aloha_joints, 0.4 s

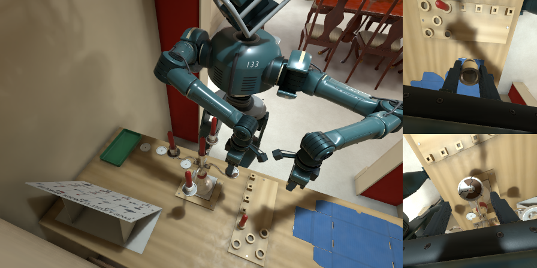R joints 110 -10 -111 81 -65 73 -3, 390 116 271, 0 -5 -100, 100 -7 0, 70. L joints 101 70 -97 115 -85 92 129, 401 320 302, 0 0 -100, -100 10 0, 30. Torso joints 441. Base. Camera 840 176 961, -59 -26 -77, -41 91 1
[1.770, 1.225, -1.689, 1.999, -1.482, 1.606, 2.246, 0.27, 1.917, -0.177, -1.941, 1.408, -1.142, 1.273, -0.052, 0.64, 0.441, 0.000, 0.000, 0.000]

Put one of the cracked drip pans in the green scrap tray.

[1.770, 1.225, -1.689, 1.998, -1.481, 1.606, 2.246, 0.19, 1.883, -0.192, -1.968, 1.405, -1.177, 1.235, -0.052, 0.64, 0.441, 0.000, 0.000, 0.000]
